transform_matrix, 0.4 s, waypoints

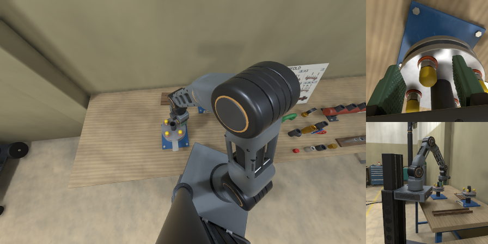R 269 320 981, 0 0 -100, -52 -85 0, 60. Base. Head 22 65. Camera -4 190 1589, 39 16 -91, 37 -93 0
matrix: 0.851 -0.524 -0.002 0.269 -0.524 -0.851 -0.001 0.320 -0.002 0.002 -1.000 0.981; gripper: 0.060
base: 0.000 0.000 0.000
head: 0.384 1.135

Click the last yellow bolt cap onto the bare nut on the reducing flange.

matrix: 0.852 -0.524 -0.002 0.287 -0.524 -0.852 -0.001 0.286 -0.001 0.002 -1.000 1.038
